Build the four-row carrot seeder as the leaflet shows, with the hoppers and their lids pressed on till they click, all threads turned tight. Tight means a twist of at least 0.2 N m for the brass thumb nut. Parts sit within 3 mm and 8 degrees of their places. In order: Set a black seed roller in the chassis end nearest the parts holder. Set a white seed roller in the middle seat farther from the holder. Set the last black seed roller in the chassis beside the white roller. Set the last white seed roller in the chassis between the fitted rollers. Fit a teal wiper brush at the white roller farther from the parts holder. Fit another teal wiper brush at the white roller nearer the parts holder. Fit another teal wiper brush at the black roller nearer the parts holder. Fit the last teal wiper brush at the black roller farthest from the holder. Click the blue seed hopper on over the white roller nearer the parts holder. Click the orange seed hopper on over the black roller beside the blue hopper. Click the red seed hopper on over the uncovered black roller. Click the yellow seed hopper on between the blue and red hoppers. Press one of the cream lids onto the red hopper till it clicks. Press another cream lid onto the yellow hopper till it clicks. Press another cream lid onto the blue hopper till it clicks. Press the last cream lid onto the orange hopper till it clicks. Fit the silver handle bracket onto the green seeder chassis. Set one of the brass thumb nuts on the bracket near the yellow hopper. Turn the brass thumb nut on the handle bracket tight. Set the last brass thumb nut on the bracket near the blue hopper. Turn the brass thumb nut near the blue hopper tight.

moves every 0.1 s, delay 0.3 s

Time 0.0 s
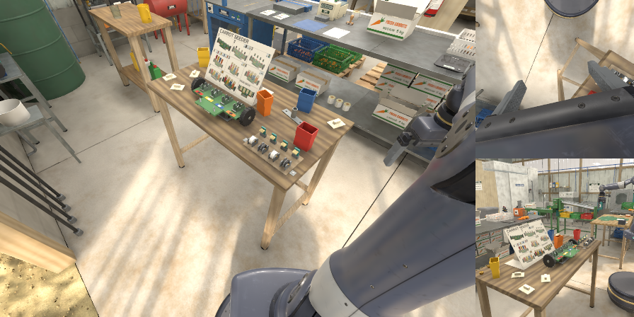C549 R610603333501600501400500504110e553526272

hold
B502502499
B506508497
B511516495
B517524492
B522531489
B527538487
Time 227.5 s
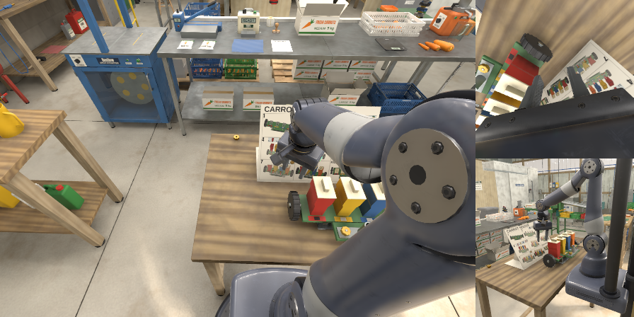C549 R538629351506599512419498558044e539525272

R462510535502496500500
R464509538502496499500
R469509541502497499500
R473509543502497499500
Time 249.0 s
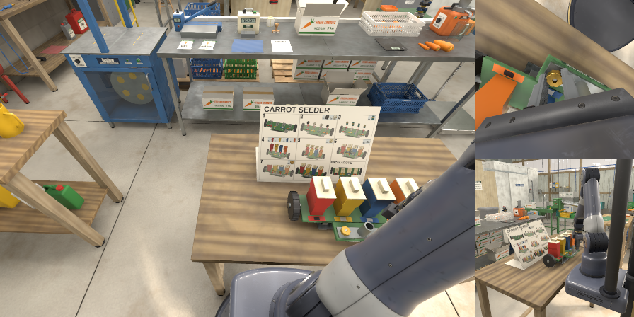C549 R612660312501600507416504446024e571532279

R500499501501554504500
R500499501501555505500
R500499501501555505500
R500500501501555505500
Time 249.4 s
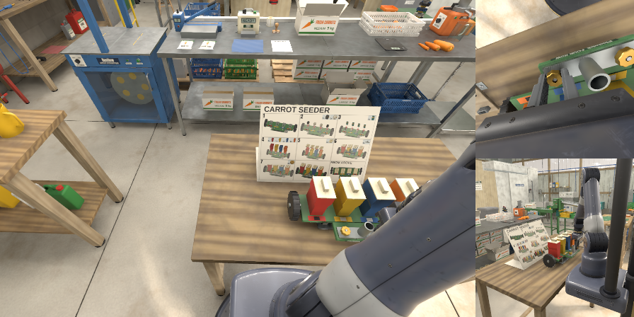C549 R612660312502600508403500526024e570532279

R500500501501554505500
R500500501501555506500
R500500500502555505500
R500500500502542503500
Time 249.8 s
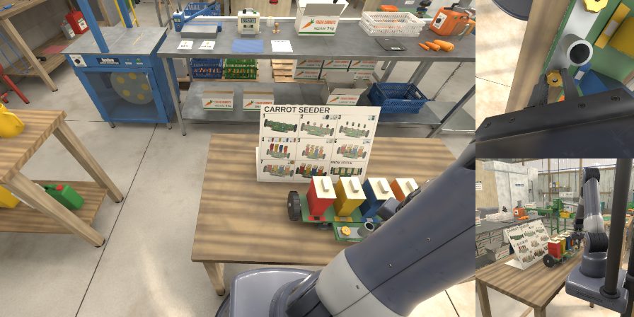C549 R612660312502600507455495589024e570532280

R500499500501520502500
R500499500501493500510
R500499500501466498507
R500500500501450496500
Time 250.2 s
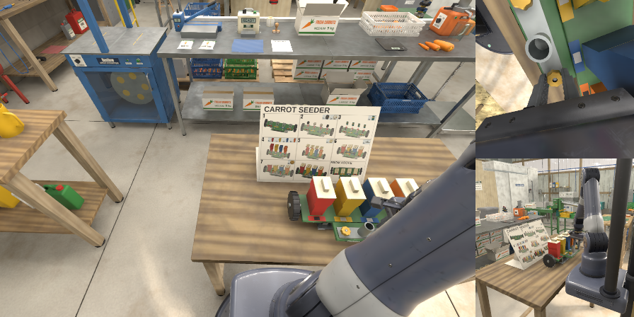C549 R612660312501600507513493599024e570532279

R500500500501445496500
R500500500500446496500
R500500500500446496500
R500500500500445496500
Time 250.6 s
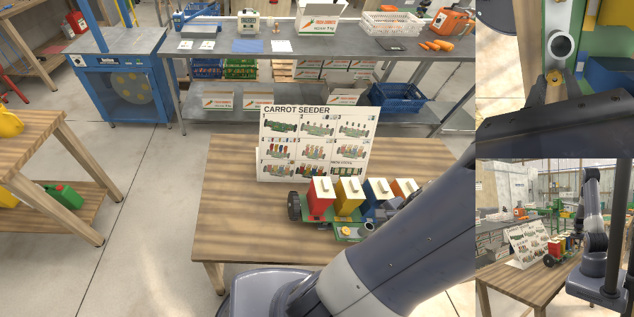C549 R612660312501600508450493586031e570532279

R500499500500446496500
R500499500500446496500
R500500500500446496500
R500500500500445496500
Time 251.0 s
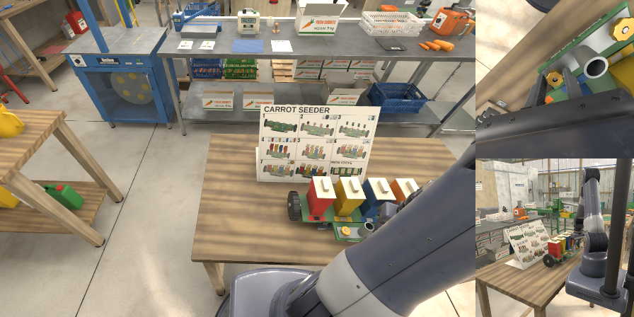C549 R612659312501600508402499520031e570532279

R499500500500446496500
R499500499500446496500
R500500499500445496500
R500499500500445496500
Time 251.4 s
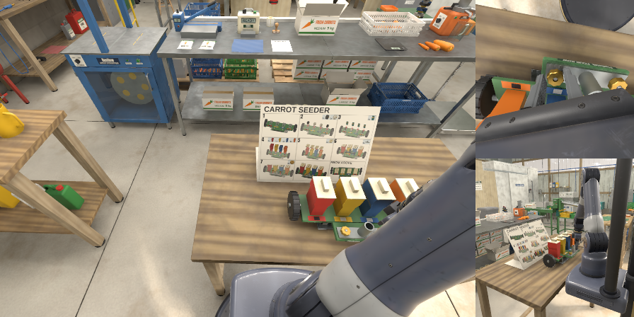C549 R612660312501600508419505442031e571532279

R500499500500445496500
R500500500501458497500
R500500500501480499500
R500500500500508500488
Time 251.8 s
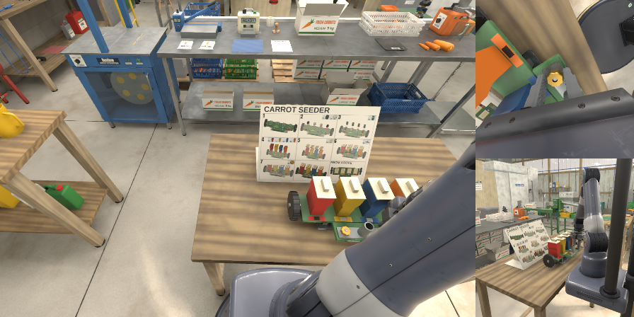C549 R612659312501600507489507401031e570532279

R500500500500534502500
R499500499500549504500
R500499500500555504500
R500499500500556504500
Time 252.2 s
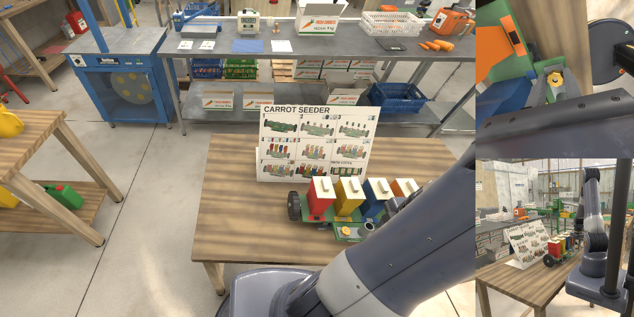C549 R612660312501600508483508402025e571532279

R500499501500556504500
R500499501501555504500
R500499501501554504500
R500499501500554504500
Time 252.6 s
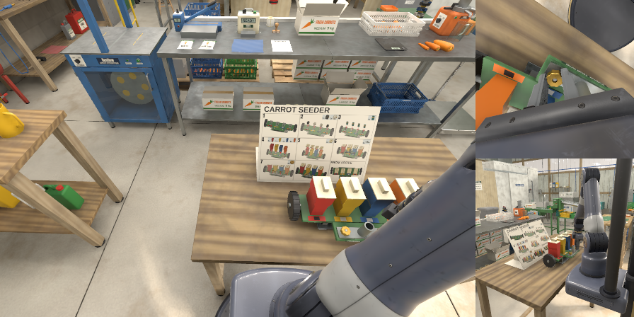C549 R612660312501600507415504447024e571532280

R500499501500555505500
R500499501501554505500
R500499501501554505500
R500499501501555505500
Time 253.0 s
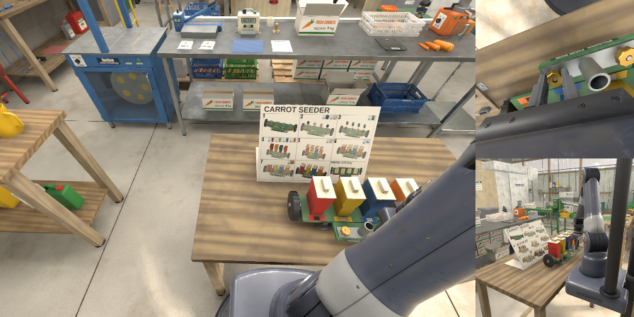C549 R612660312501600507404499527024e570532279

R500500501501554505500
R500500501501554505500
R500500501501554505500
R501499500501543504500
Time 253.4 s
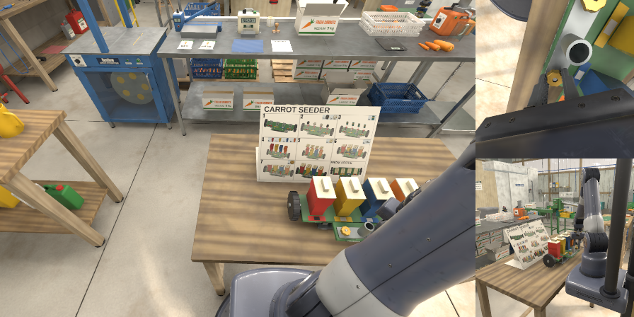C549 R612660312501600507455494589024e570532280

R501499500502521502500
R501499500502493499510
R501499500501466497507
R500500500501450496500
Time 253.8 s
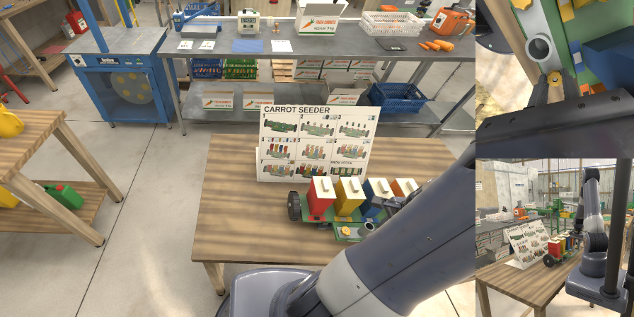C549 R612660312500600507513493599024e571532280

R499500500501445496500
R499500500501445496500
R500500500500445496500
R500500500500444496500
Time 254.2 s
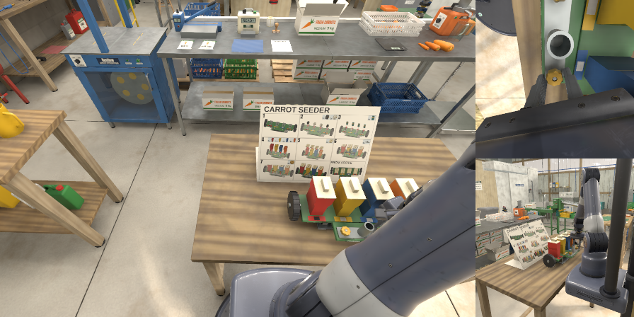C549 R612659312500600508450494586031e571532279

R500499500500445496500
R500499499500446496500
R500500500500446496500
R500500500500445496500
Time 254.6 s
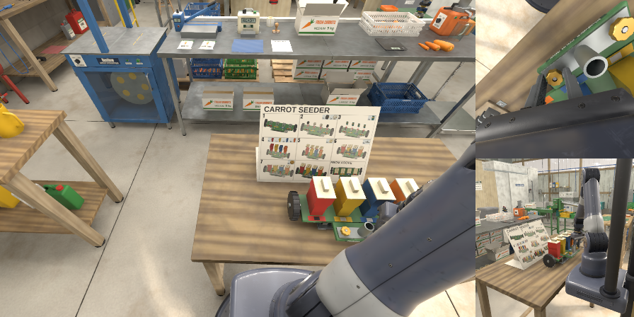C549 R612659312500600508402499521031e571532279

R500500500500444496500
R499500500501446496500
R499500500501445496500
R500499499500445496500
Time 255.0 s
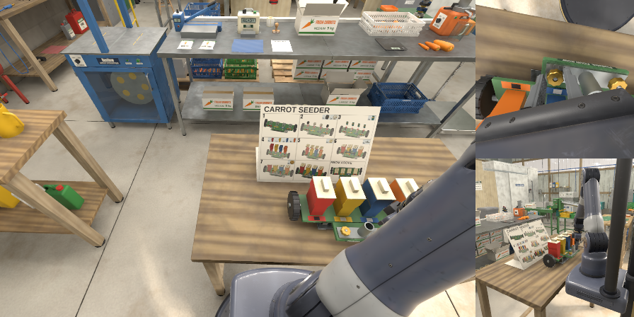C549 R612659312500600508419505442031e571532279

R500499499500446496500
R500500500500458496500
R500500500500481498500
hold
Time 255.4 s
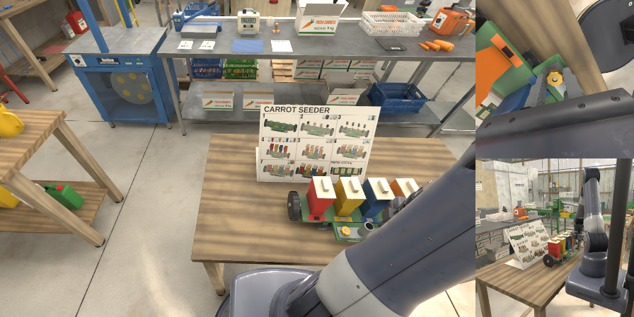C549 R612659312500600508490508401031e571532279

hold
R500500500500523502488
R500500500500546503500
R500500500500554504500
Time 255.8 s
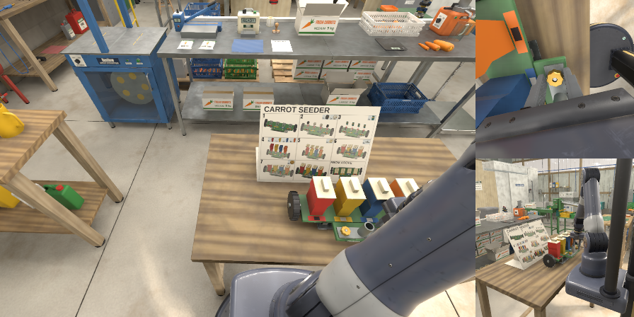C549 R612659312501600508507508401031e570532279

R500500500500554504500
R500499501500555504500
R500499501501555504500
R500499501501555504500
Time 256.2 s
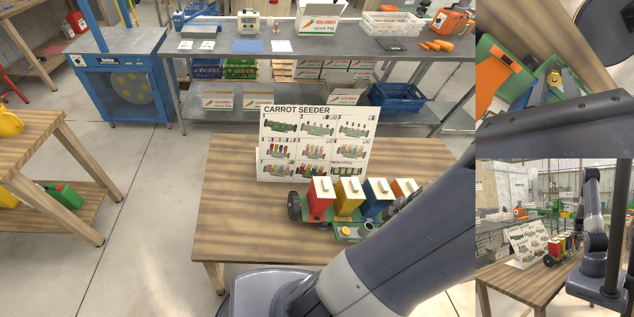C549 R612660312500600507436506423024e571532279

R500499501500555504500
R500499501500555504500
R500499501500554504500
R500499501501554505500
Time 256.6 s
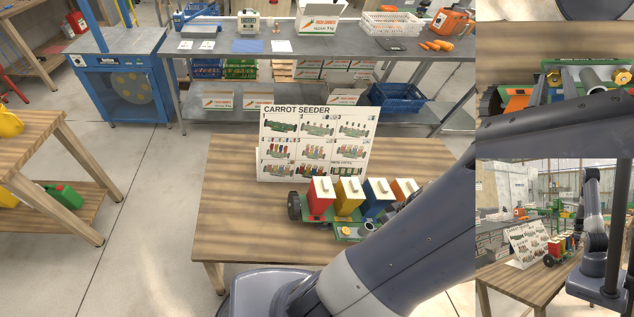C549 R612660312501600508400501496024e570532279

R500500501501555505500
R500500501501555505500
R500500501501555505500
R500500501502554505500
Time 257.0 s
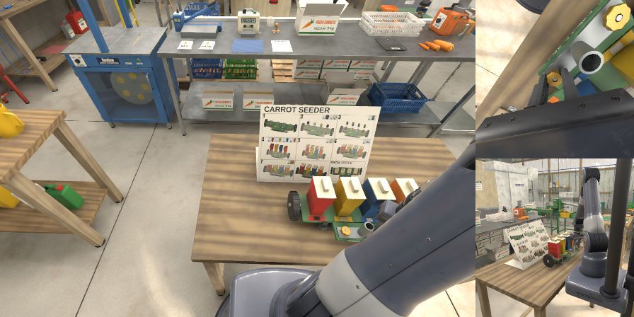C549 R612659312502600507429496571024e570532280

R500500501502551504500
R500500500501531503500
R500499500501507501510
R500499500501479499507
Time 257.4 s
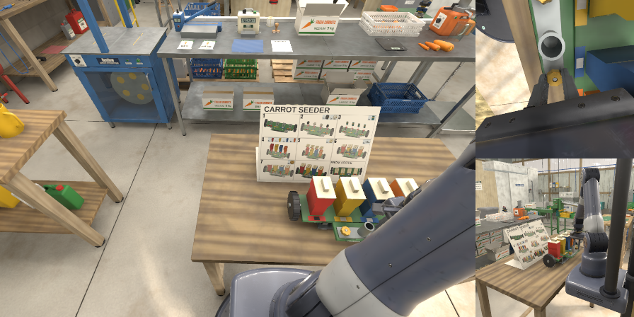C549 R612660312501600507504493600024e570532280

R500500500502456497500
R500500500501447496500
R500500500500445496500
R500499500500445496500
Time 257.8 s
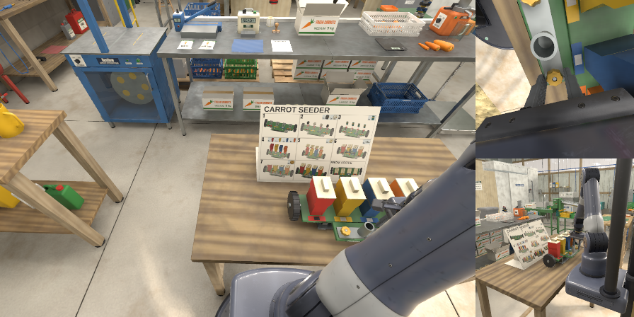C549 R612659312500600508479493597031e571532279

R500500500500446496500
R500500500500445496500
R500500500500445496500
R499499500501446496500
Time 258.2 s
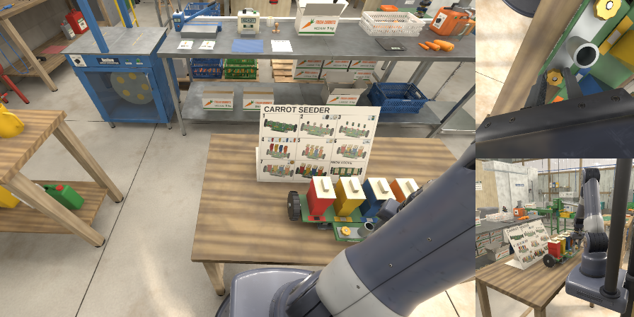C549 R612659312501600508414497550031e570532279

R499500499500445496500
R500500499500445496500
R500500500500445496500
R500499500500446496500
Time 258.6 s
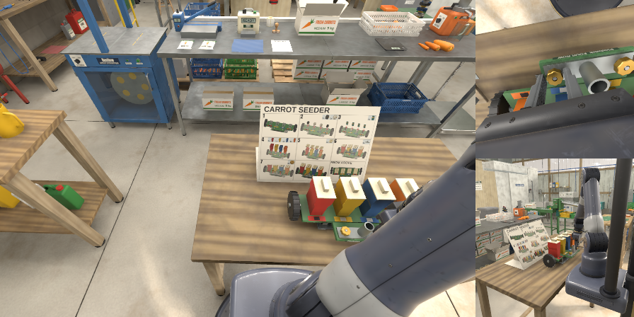C549 R612659312501600508405503470031e570532279

R500500500500445496500
R500500500500446496500
R500500500500449496500
R500499500501469497500
